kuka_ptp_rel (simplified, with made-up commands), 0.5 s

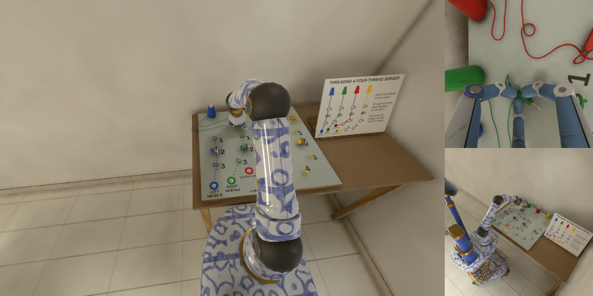R joints -1 40 3 90 -30 32 -129, 669 -29 805, 37 -22 -90, -82 38 -43, 9, tips 0 -12 131, 12 6 132, -11 6 133. Torso joints 412. Base. Head -7 51. Camera 15 142 1430, 62 -7 -78, -11 -99 0

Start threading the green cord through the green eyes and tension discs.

PTP_REL {A1 10.49, A2 0.39, A3 11.13, A4 -3.00, A5 4.68, A6 6.72, A7 -20.46}
GRIP(6.3)
